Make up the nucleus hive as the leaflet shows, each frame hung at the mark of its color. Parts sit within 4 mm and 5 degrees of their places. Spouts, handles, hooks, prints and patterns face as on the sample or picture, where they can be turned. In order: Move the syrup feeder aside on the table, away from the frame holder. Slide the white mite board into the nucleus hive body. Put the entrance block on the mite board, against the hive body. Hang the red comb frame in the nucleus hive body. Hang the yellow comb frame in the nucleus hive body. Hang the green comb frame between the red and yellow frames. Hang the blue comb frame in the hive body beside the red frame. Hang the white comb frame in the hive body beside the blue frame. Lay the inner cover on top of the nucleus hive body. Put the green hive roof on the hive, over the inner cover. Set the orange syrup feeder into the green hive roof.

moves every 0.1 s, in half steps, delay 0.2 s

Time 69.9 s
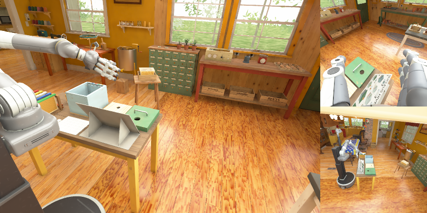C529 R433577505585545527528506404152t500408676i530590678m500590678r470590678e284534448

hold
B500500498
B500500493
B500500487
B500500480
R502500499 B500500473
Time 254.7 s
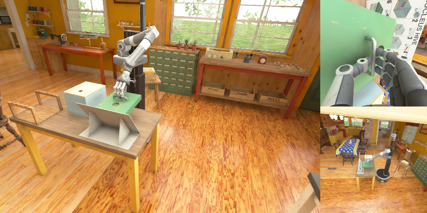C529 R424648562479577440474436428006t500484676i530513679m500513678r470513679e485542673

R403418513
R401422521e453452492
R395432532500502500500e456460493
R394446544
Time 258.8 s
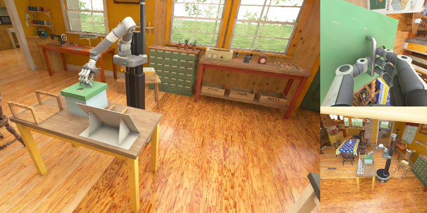C529 R344640602477577440473436428006t500484676i530513678m500513678r470513678e437526645

Rt500498500i500503500m500503500r500503500
Rt500497499i500504499m500504499r500504499
Rt500493499i500509499m500508499r500509499
Rt500489500i500510500m500510500r500510500
Rt500493500
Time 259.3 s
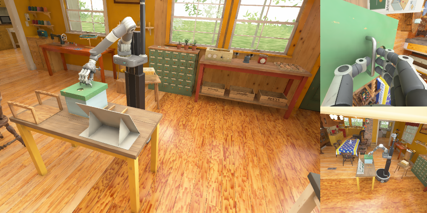C529 R344640602477577440473436428013t500480676i530517678m500517678r470516678e437526645

Ri500504500
hold
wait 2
R501492506
R505482515
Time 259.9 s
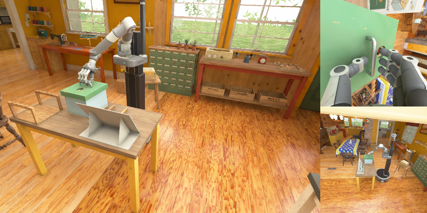C529 R344640602477577440473436428030t500472676i530526678m500526678r470525678e437526645

R509470527t500491500i500508500m500508500r500509500
R509460536503496501500t500483500i500517500m500517500r500517500e517468534
R496466551508490507500t500478500i500522500m500522500r500522500
R478482567515484513500i500516500m500516500
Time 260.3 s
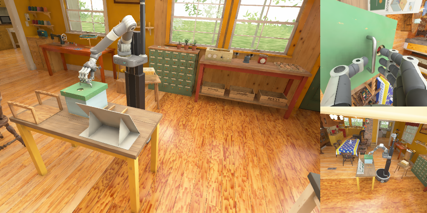C529 R345637605477577440473436428033t500471676i530527678m500527678r470527678e438522649

R459496579519480515500e479506484
R445502583518478518500e462518470
R439506584518478518500e451522464
R436510581518480518500e441528462
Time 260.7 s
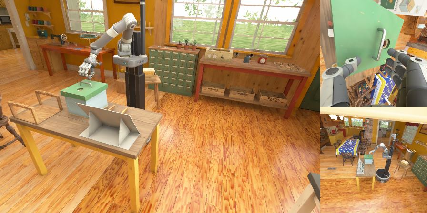C529 R341632620477580445487442420073t500451676i530547678m500547678r470547678e438520651

R432512579516480519500e435534459
R430518575514478520500e428540458
R433524572515478521500e423544462
R435530566514478524500e424550464
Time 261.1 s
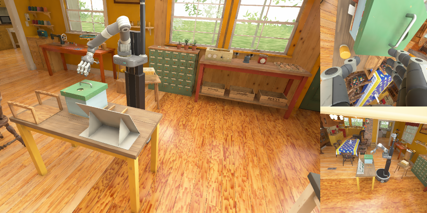C529 R329633636475583451506451413075t500450676i530548678m500548678r470548678e425526642

R440538559513478525500e425556466
R450548552513478525500e429562470
R459556543511478526500e437568473
R468566534509476527500e442578473
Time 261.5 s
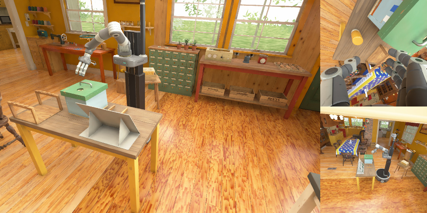C529 R313641653468584455532465412075t500450676i530548678m500548678r470548678e407537635

R482578527509476527500
R494588519507478528500
R505594511506478526500e470592484
R517594503505480524500e486594485
